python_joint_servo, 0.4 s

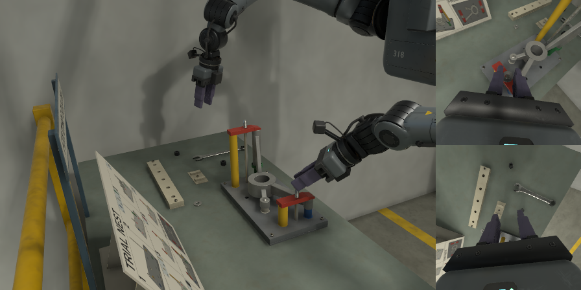R joints 125 47 -135 95 -70 7 12, 549 -409 243, 17 -19 -97, -86 -50 -5, 38. L joints 72 45 -100 123 -23 -39 -88, 464 22 137, 53 -52 -66, -70 -71 0, 23. Torso joints 491. Camera 919 677 587, -32 -86 -40, -92 38 -6
right.servo_j([2.181, 0.823, -2.364, 1.660, -1.222, 0.114, 0.217])
right.gripper.move(0.038)
left.servo_j([1.259, 0.784, -1.753, 2.144, -0.399, -0.672, -1.534])
left.gripper.move(0.023)
torso.move(0.491)

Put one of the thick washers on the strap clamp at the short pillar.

right.servo_j([2.008, 1.065, -2.158, 1.792, -1.142, -0.274, -0.244])
left.gripper.move(0.000)
